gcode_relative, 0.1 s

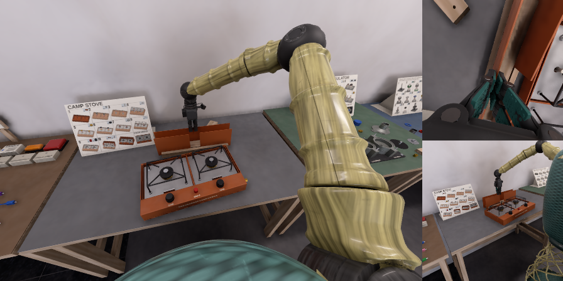R 845 -145 131, 0 0 -100, -99 12 0, 3. Base. Head -18 43. Camera 130 -26 694, 70 -23 -68, -31 -95 0

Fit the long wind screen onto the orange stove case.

G91 G1 X-0.9 Y0.3 Z8.0 A0.0 B0.0 C0.0 S0.0
